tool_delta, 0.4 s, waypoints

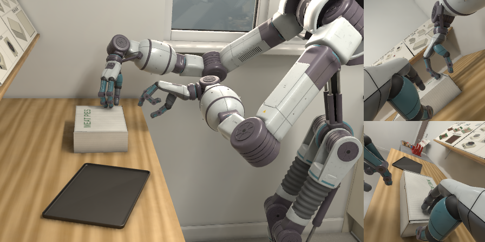R -244 552 1678, 7 98 -20, -30 -17 -94, 44, tips 22 26 153, 30 91 155, 6 90 154. L -97 545 1609, -66 74 -13, 75 66 -2, 27, tips 21 -25 153, 22 -91 155, 9 -54 93. Base. Camera 1507, 2 34 94, 100 -6 0

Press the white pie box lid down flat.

R499499505500500500499t500500500i500499499m500500500 L501503492498499500501t500500500i499499500m500500500 B500500500
